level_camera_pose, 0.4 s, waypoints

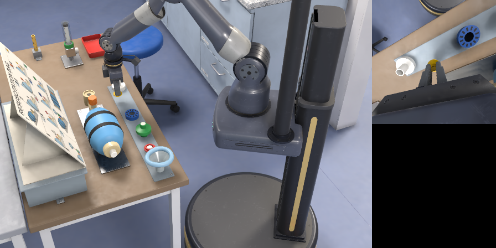R -270 1156 1547, 1 100 0, 22 0 -98, 13. Base. Camera 1214, 0 65 76, 100 1 0
R433789637501600500522500402013 B500500500

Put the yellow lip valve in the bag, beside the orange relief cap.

R421775628501600500522500402011
